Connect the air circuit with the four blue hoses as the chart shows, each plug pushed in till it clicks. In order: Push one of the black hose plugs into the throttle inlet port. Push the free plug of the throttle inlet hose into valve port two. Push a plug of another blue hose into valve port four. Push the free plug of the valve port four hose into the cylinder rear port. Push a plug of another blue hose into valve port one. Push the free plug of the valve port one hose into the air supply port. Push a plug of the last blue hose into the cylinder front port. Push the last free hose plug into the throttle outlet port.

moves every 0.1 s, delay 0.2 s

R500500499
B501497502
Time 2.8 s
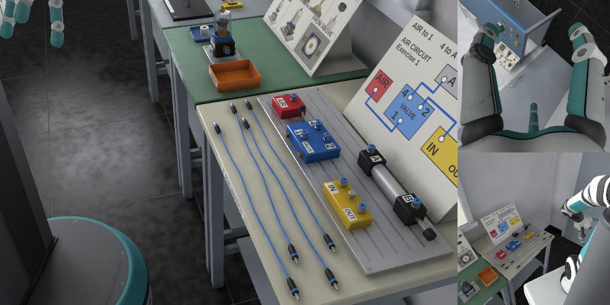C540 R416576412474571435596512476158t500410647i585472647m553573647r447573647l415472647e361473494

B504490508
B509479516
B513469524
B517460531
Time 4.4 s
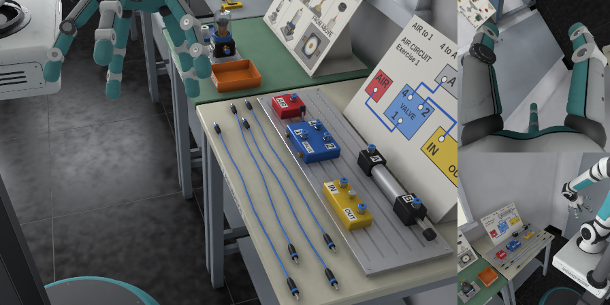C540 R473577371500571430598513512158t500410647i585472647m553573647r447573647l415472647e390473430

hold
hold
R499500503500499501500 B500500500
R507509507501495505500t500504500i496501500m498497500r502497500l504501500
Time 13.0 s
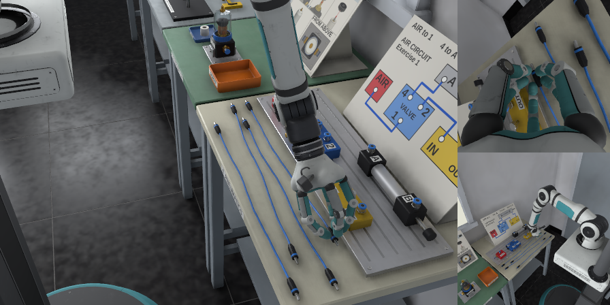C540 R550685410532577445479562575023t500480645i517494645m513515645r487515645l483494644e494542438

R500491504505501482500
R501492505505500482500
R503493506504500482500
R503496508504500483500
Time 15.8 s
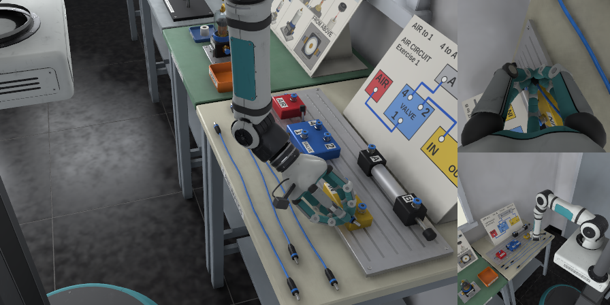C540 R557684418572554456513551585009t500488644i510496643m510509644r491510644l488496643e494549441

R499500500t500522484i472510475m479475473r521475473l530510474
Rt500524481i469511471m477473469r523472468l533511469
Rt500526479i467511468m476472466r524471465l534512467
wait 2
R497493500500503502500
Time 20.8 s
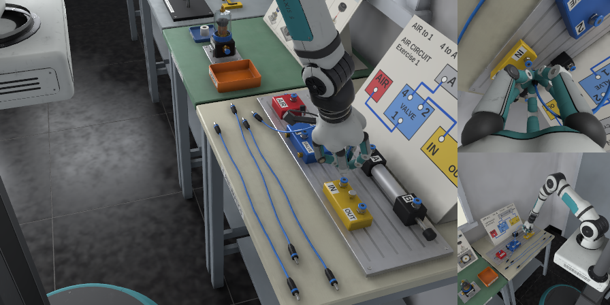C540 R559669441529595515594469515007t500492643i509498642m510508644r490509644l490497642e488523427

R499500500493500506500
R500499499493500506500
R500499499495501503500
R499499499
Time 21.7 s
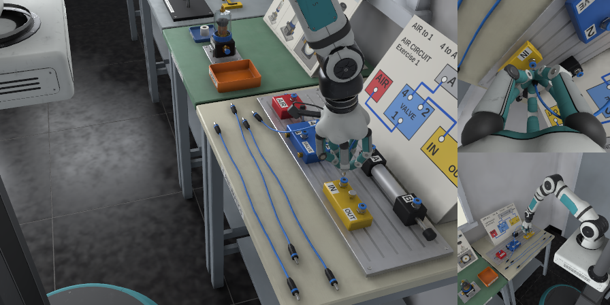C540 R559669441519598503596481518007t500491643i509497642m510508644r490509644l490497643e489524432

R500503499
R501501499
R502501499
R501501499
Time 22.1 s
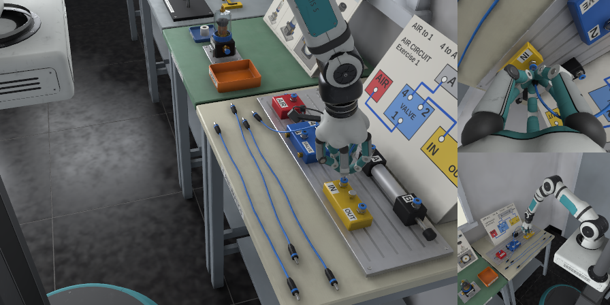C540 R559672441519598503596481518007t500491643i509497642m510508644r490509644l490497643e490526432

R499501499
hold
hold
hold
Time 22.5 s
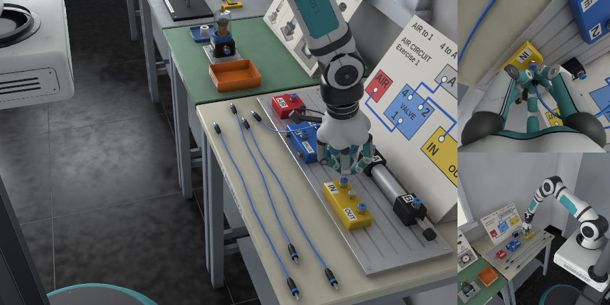C540 R560673441519598504596481518007t500491643i509497642m510508644r490509644l490497643e490527432

R499502499r520478478
R499505499
R499507499500500501500t500518487i474508479m479477476r521477476l526509479
R499509499t500521484i471509474m477474471r523474471l529510474
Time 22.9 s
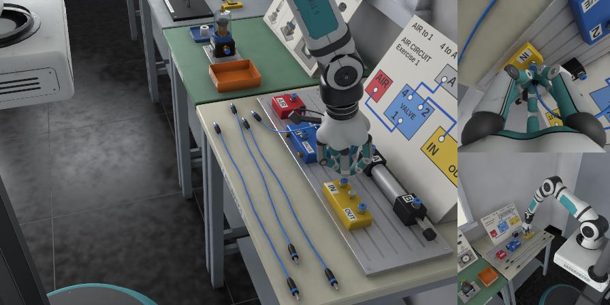C540 R560673441519598504596480518007t500491643i509497642m510508644r490509644l490497643e490528432

R500509499500500501500t500523481i468510469m476472466r525472466l532511469
R499510499t500524480i467511467m475471464r525470464l533511467
hold
R498508499499500501500i467510468l533510468
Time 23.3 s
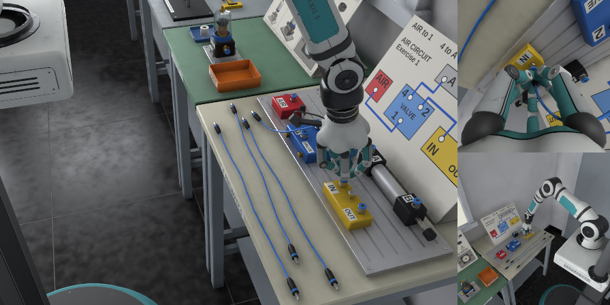C540 R560675441518598504597481518006t500492642i509498642m510508644r490509644l491497642e491530432

hold
hold
R499500499
R499496499
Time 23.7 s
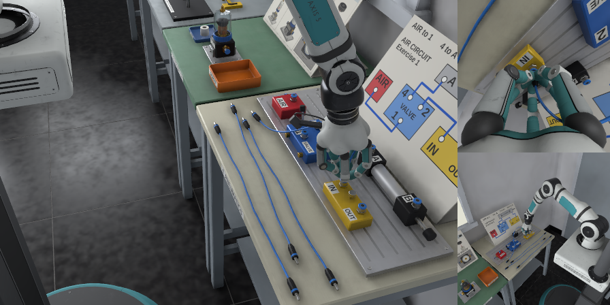C540 R560676441518598503597482518006t500492642i509498642m510508644r490509644l491497642e491531432

R499495499
hold
hold
Rt500520484i470509473m477473469r524473469l530510473
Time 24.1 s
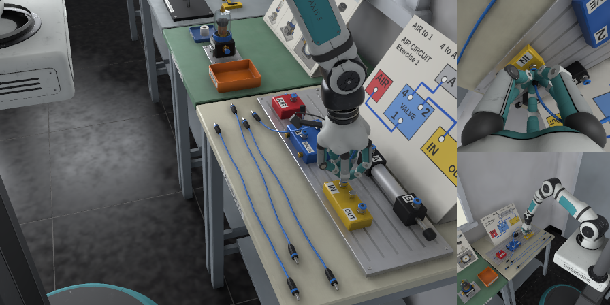C540 R560676441517598503597483518006t500492642i509498642m510508644r490509644l491497642e491530432

Rt500507494i485504489m486486486r514486486l515505489
Rt500490502i506498501m500505499r501504499l494498501
Rt500484504i515495504m505512502r496511502l486496504
Ri516495504m505514503r495513503l485496504
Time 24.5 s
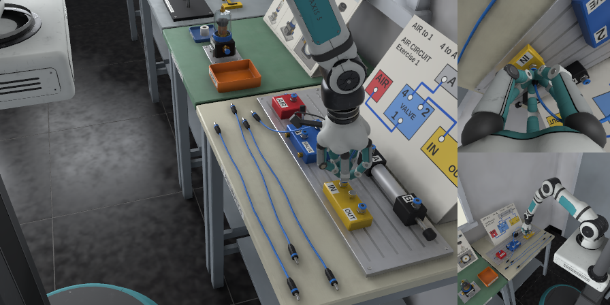C540 R560676441517598503597483518008t500490643i510497642m510508644r489509644l490496643e491530432

Rl490497503
Ri504499501m502504501r498504501
Rm500500501l499500500
Ri499500500m500499500r501499500
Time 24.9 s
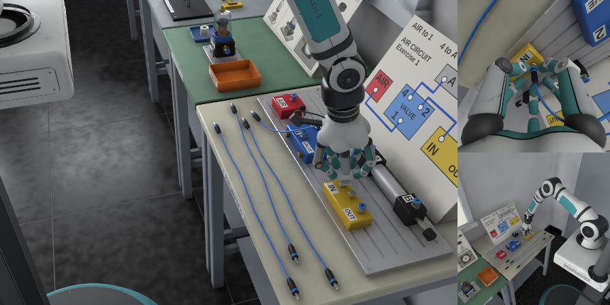C540 R560675441517598503597482518034t500476646i525492646m515521646r485521647l476492646e491529432

hold
hold
R490485498t500497500i502499500m502502500r498502500l497499500
R481471496501501500500
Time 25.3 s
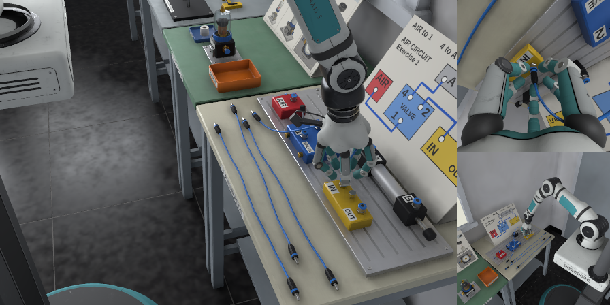C540 R560675441517598503597482518034t500475647i524492646m515520647r485520647l476492646e491530432

R478465495503507501500
R478467496505514503500
R478468499506517505500m500501500
R477470505506517505500
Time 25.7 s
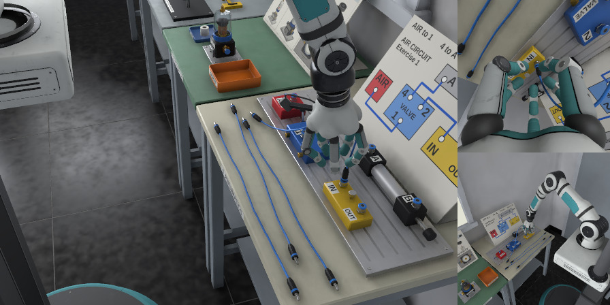C540 R552663440517598504598483510039t500472647i526491646m517522647r484522647l473491646e486519431

R476476521507516505500
R477483537507514506500
R479489545507513507500
R481493548508513507500
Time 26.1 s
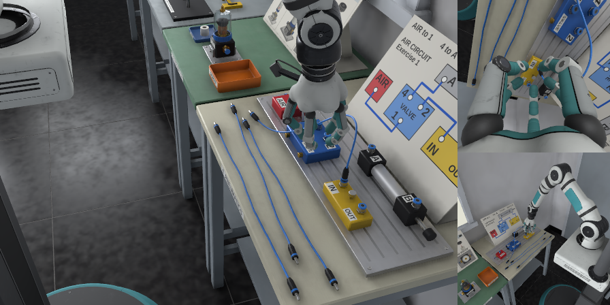C540 R542652446512599511598490484039t500472647i526491646m516523647r483522647l473491646e479507431

R483495549508513507500
R483496548508512507500
R484497548508512508500
R485498549508512508500
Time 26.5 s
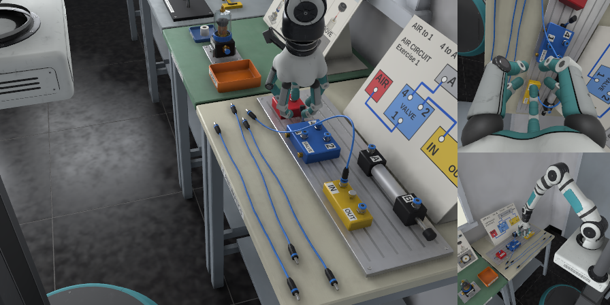C540 R534649468504598520593503464039t500472647i526491646m516523647r483522647l473491646e475504439

R486501549508512508500
R485504549508513509500
R486507548507513510500
R486511547507512510500
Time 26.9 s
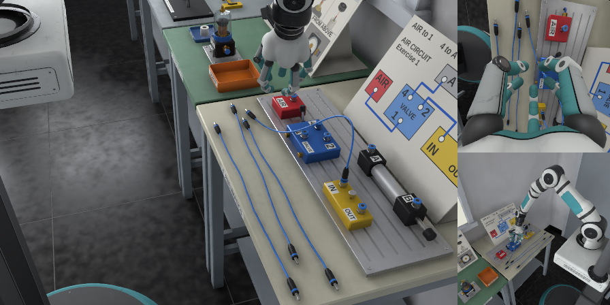C540 R528649490497595530584519449039t500472647i526491646m516523647r483522647l473491646e474506448

R487519543506513511500
R488525538506513512500
R491531529505514512500
R494535519504514511500
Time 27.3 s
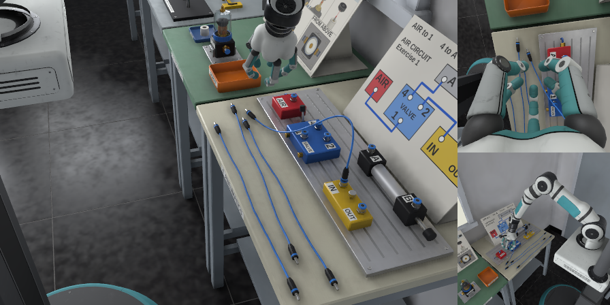C540 R522656511489591539568536436039t500472647i526491646m516523647r483522647l473491646e476514457

R497537510503514511500
R499536503503515511500
R501533498502514510500
R501527497502512508500
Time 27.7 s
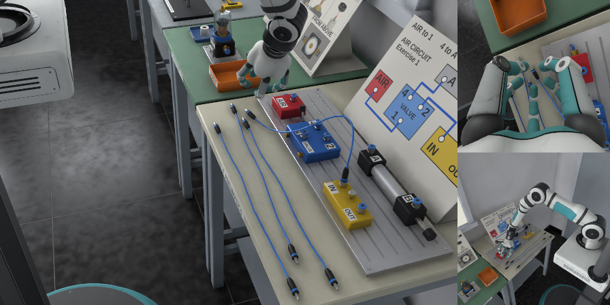C540 R519671519482587547545550426039t500472647i526491646m516523647r483522647l473491646e481529463

R500516497501507504500
hold
hold
hold
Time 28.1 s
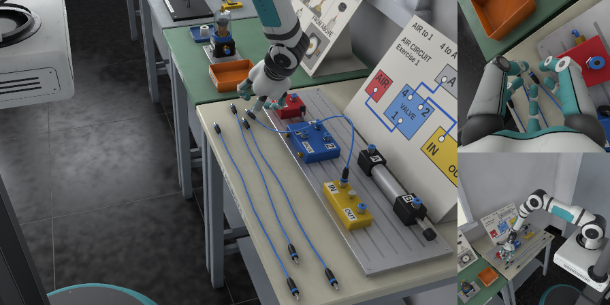C540 R520681519480584551529555421039t500472647i526491646m516523647r483522647l473491646e485541462

R494503499500494500500
R489507499501487500500
R488511500501484500500
R491512500500485499500
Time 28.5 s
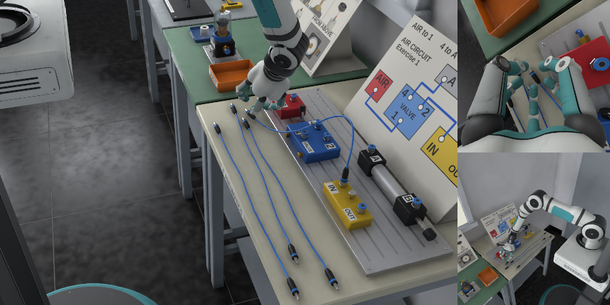C540 R518682519477584550534555423039t500472647i526491646m516523647r483522647l473491646e485542463

R494513499500490499500
R496512499500495500500
R498507499
hold
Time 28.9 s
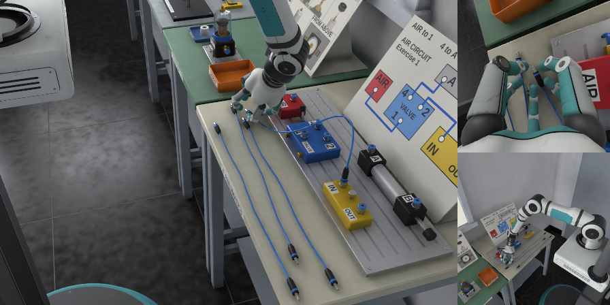C540 R514688519469584545548555431039t500472647i526491646m516523647r483522647l473491646e485548464

hold
R501501499t500502500i499501500m501501501r501499500l501500500
R501502499t500505500i496502500m499498501r503496500l504501500
R501502498m499498501l507502500
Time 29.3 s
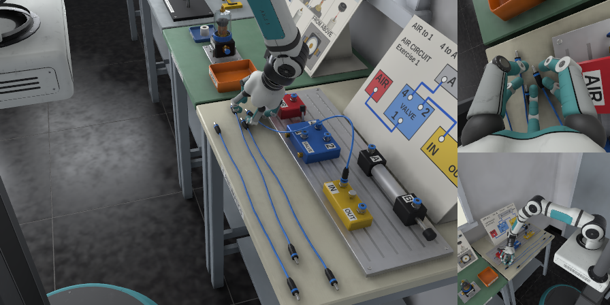C540 R514689519469584545548554432037t500472647i526491646m514520645r483522647l473491646e486550465

R501502498t500505500i496501500m499498501r503496500l504501500
Rt500505500i495501500m499498501r503496500l504501500
Rm499499501r500501500l504501500
Rt500501499i499500499m500501500r502500499l501500499
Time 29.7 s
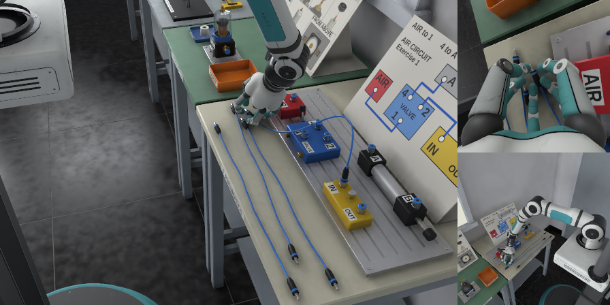C540 R515690518469584545548554431026t500478647i522493646m512515646r486517646l478493646e486552464

Rt500502498i497501498m498498498r504497498l503501498
Rr504497498
Ri497501499m497498499r504497498l503501499
Rt500501500
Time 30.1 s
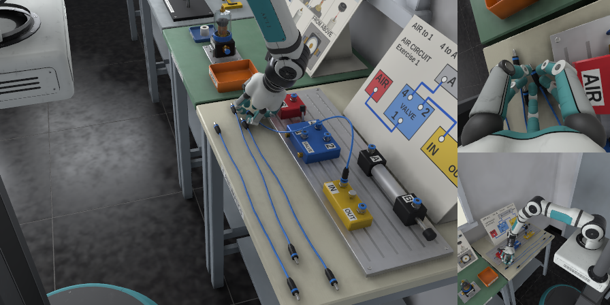C540 R515690518469584545548554431021t500482645i519494645m512514645r487515646l481494645e486552464

hold
hold
hold
R500491499502501498500
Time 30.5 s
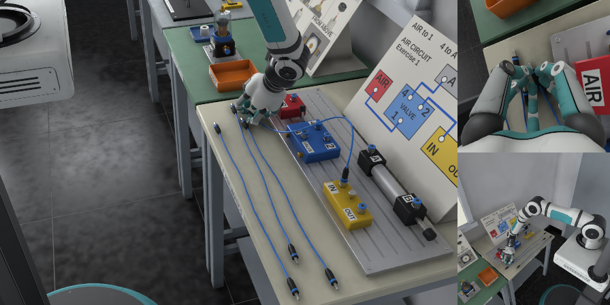C540 R515690519469584545548555431020t500483645i516495645m512513645r487514645l484494644e486552464

R501484499503502495500
R501483499505505492500
R500487499508507489500
R501489499508507487500
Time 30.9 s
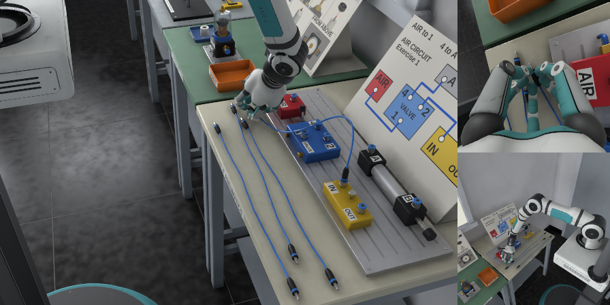C540 R515686519474584548550554432019t500483645i516495645m512513645r487514645l484494644e486548464

R502489498508507487500
R503489498508508487500
R504490499508508487500
R505492499508507487500
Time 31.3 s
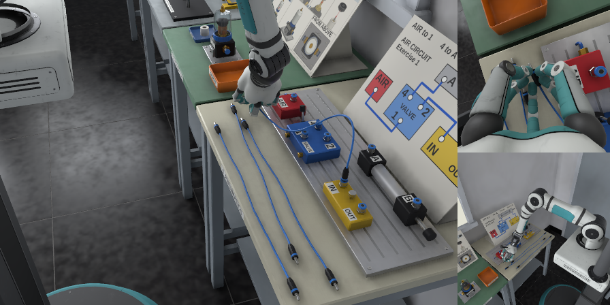C540 R517682519496580560552553433019t500483645i516495645m512513645r487514645l484494644e484538463

R507494500508508486500
R509496500508508486500
R509498500508508486500r504499499
R509499499509508487500
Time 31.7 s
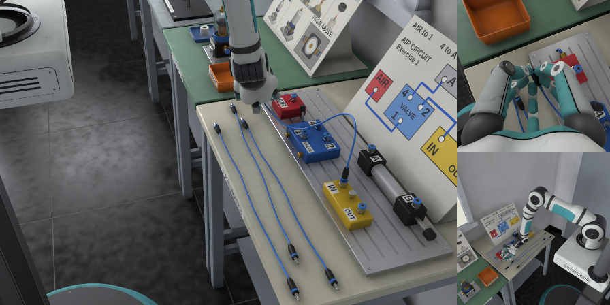C540 R520679519518571567554550432019t500483645i516495645m512513645r487514645l484494644e483536463

R510500499509506488500
R510504499508501492500
R509507499508497498500
R506507498505497501500t500499501i502500501m498501500r502500500l498500501
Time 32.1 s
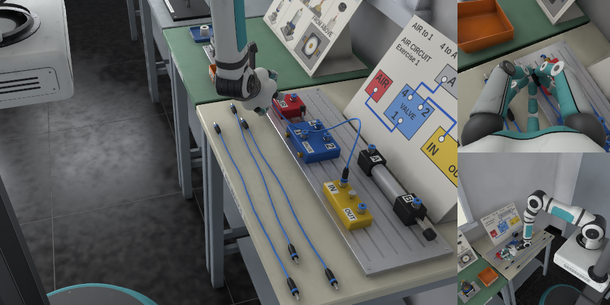C540 R525679520536558573557548433019t500483645i516495645m512513645r487514645l484494644e484541464

R504504499502498500500t500496501i504499501m500504500r501503500l496499501
R503503500t500494501i505498502m502505501r500504501l495498502
R503503500m502506501r500505501
R502503500m501505501r500504501
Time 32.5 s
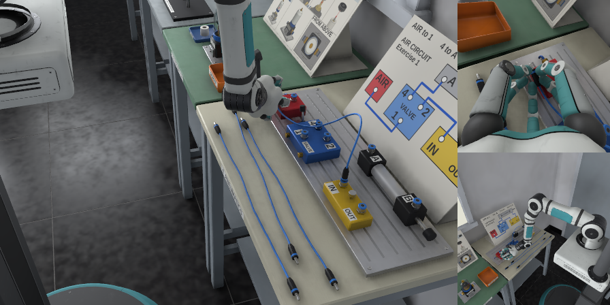C540 R528681520534553578560552439022t500480646i519494645m512514645r487514645l481494645e487548461

hold
Ri501500500
hold
Rm499502501
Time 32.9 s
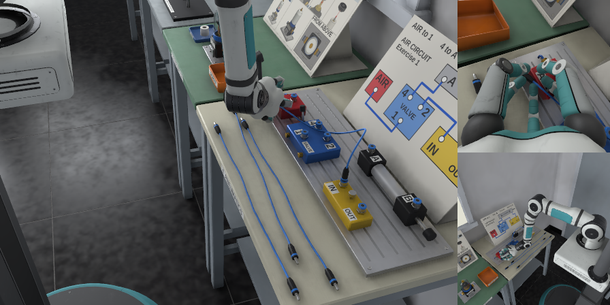C540 R529682520534553578560552439029t500477646i521493647m514518646r486518646l479493646e487550461

R500499498r500501501
R500499496
R501499495t500501500i499500500m498501500r501500500l501501500
R500498496t500504500i496501500m497497500r503497500l504502500
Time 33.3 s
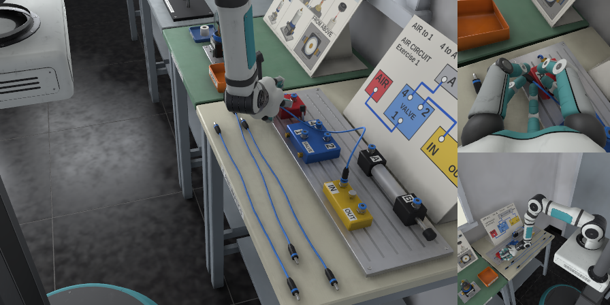C540 R529682520534553578560552439030t500477646i522493646m514518646r486518647l479493646e487550461

R499498497m496497500r504496499
Rt500504500i495502500m497497500r504496500l505501500
Ri498501500r502498500l502500500
Rt500506497i490503495m494492495r506492495l510503495
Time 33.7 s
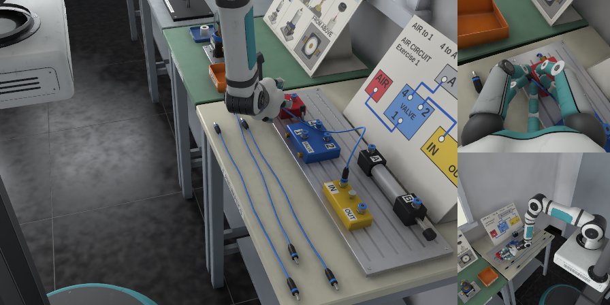C540 R529682519534553578560552439023t500480646i519494647m512515647r488516647l482494647e488549460

R499498500t500516491i477507485m485481485r515480485l523508485
Rt500525483i466511472m479471472r521471471l534511472
R499499499t500525481i468511469m479472468r522471467l532511469
Rt500495504i509498505m505508505r496506504l491497505
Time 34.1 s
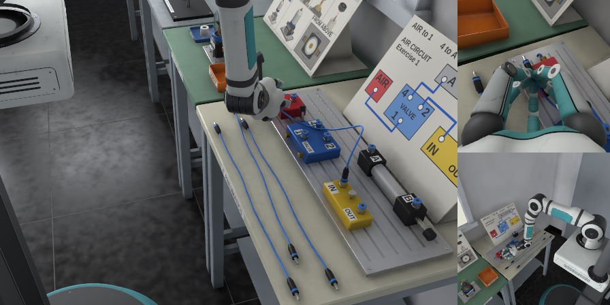C540 R529682519534553578560552439004t500489643i508496642m506507642r494508643l493497642e488549460

Rt500497504
hold
Rt500503501
Rt500504500
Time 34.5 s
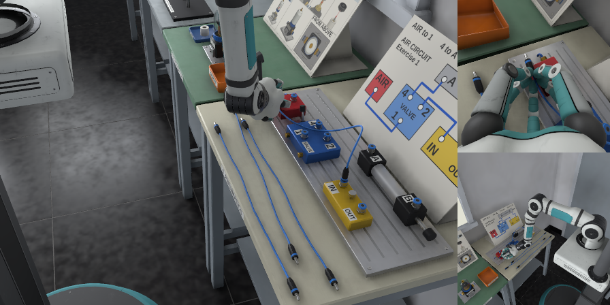C540 R529682519534553578560552439013t500486646i513495645m509512645r490512646l488496645e488549460

Rt500505500
Rt500505500
Rt500505500
Rt500505500
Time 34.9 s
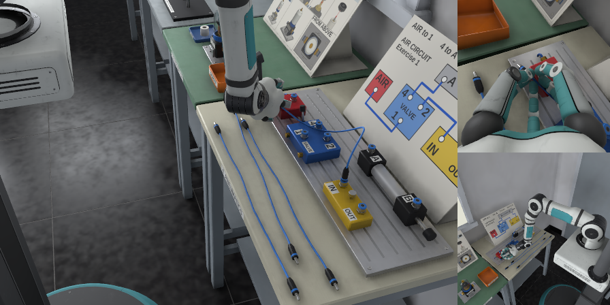C540 R529682519534553578560552439012t500491646i516495646m510514646r490513647l485495646e488549460

Rt500505500
Rt500506500
Rt500512494i486505492m491488492r509488492l514505492
Rt500518486i474509483m484477483r517477482l526509483
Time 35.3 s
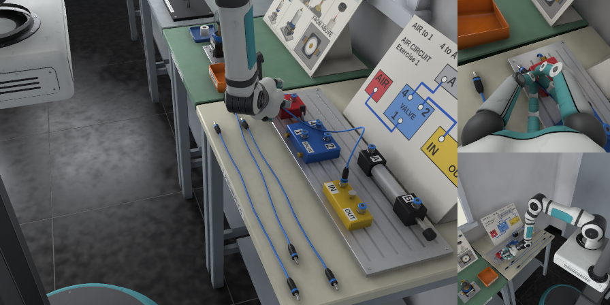C540 R529682519534553578560552439009t500497647i516495646m510514646r490514647l484495646e488549460

Rt500515488i479507486m487481486r514480485l521507486
Rt500515488i481506487r514480485l519506487
Rt500512492i486505492m493490493r511485490l514504492
Rt500508495i492503496m496495497r508490494l508503496
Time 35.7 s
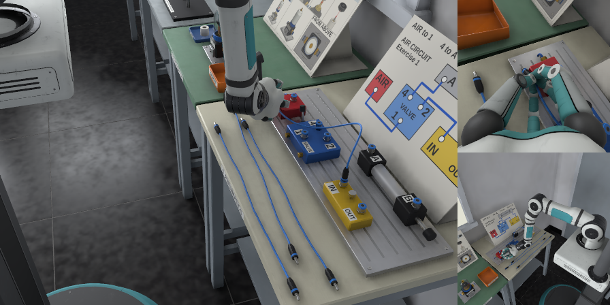C540 R529682519534553578560552439000t500499646i510496644m505507643r492511645l490497644e488549460

Rt500505498i497502499m499499500r504494498l504501499
Rt500505497r505494497l504502498
Rt500506496i494503496m498498498l506503496
Rt500508495i492504495m496496497r507492494l508503495
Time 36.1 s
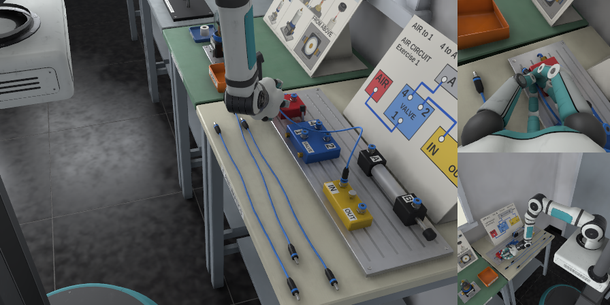C540 R529682519534553578560552439001t500498647i512495645m506508644r491511646l488496645e488549460

Rt500509495i491504495m495495497r508491494l509504495
Rt500510494i490504494m495494496r508490493l510504494
Ri489505494m494494495r509489493l511504494
Rt500511493i488505493m494493494r510488492l512504493
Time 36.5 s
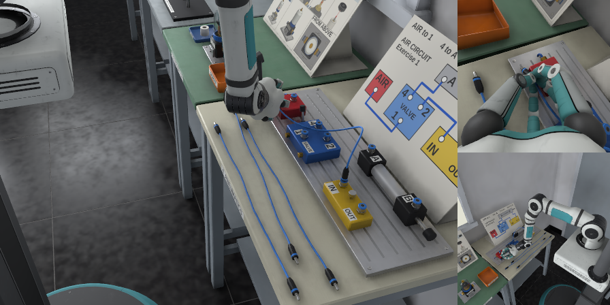C540 R529682519534553578560552439001t500498647i512495645m506507644r491511646l489496645e488549460

Rt500512493i487505492m493492494r510487491l513505492
Rt500513492i486506491m493491493r511486490l514505491
R499498499500500501500t500514491i485506490m492490492r512485489l515505490
R495495498498501506500t500514490i484506489m491489491r512484488l516505489
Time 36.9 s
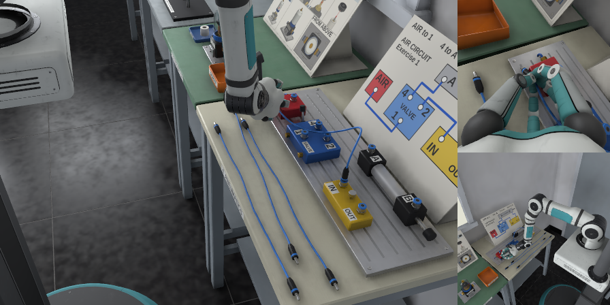C540 R529682519534553578560552439001t500498647i511495645m506507644r491511646l489496645e488549460

R491493497496502512500t500515490i483507489m491488490r513483487l517506489
R489493498496503515500t500516489i482507488m490487489r513482486l518506488
R487495500496503516500t500517488i481507487r514482485l519506487
R487497502495502516500t500518488i480507486m489486488r515481484l520506486
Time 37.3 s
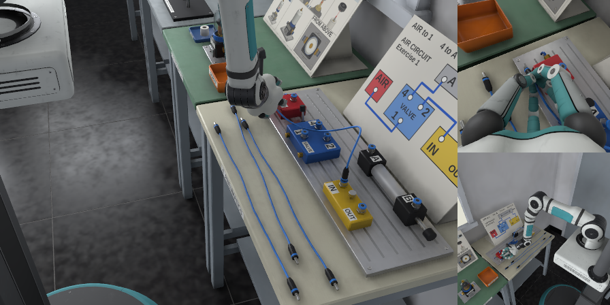C540 R526681518528560575552556435000t500498646i511495645m505507643r492511646l489497645e487545460

R488499504495502515500t500518487i480508485m489485487r515480483l521507485
R488502504495503515500t500519486i479508484m488484486r516479482l522507484
R489505504495503516500t500520485i478508483m488483485r516478481l522507483
R492507503496502516500t500521485i477509482m487483484r517478480l523507482
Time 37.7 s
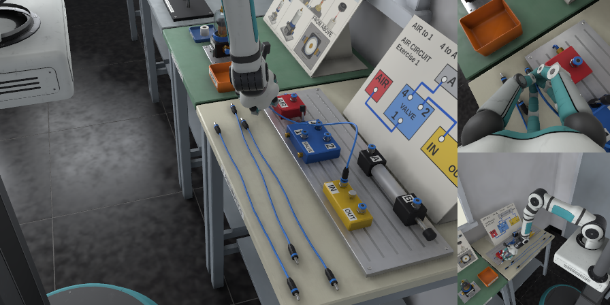C540 R520681520516570570535562430000t500498646i510496645m505507643r492511646l490497644e485539462

R494510502496502516500t500521484i476509481m487482483r517477479l524508481
R497511501495502515500t500522484i475509481r518476479l525508481
R499511500495502514500t500522483i475509480m486481482r518476478l525508480
R500507499497502509500t500513489i483507486m491487488r513482484l518505486
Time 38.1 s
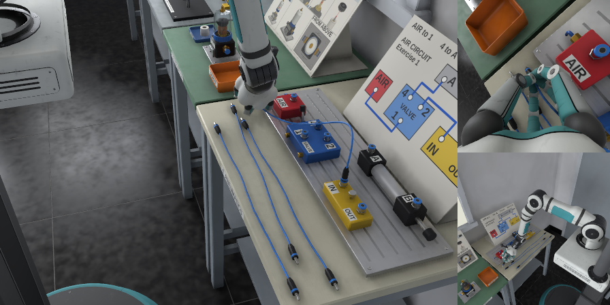C540 R517685521501577564517563424000t500498646i510496644m505507643r492511645l490497644e484541463

R499502498499501504500t500493498i500501497m501502498r502497496l500499497
Rt500480501i514497502m510514503r493510501l486495502
Rt500476502i516497503m512518505r492513502l484496503
Rt500478502m511518505r491514503
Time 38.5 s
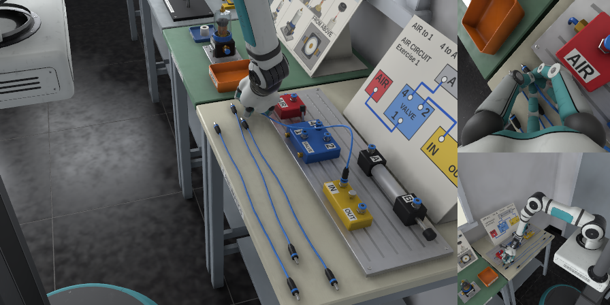C540 R517688521493579561509562422002t500495644i512494644m506507642r491510644l488495644e485545463

Rt500490500m505507502r496507501
Rt500497500i502499500m501501500r499502500
hold
Rt500501500m499499500r500499500
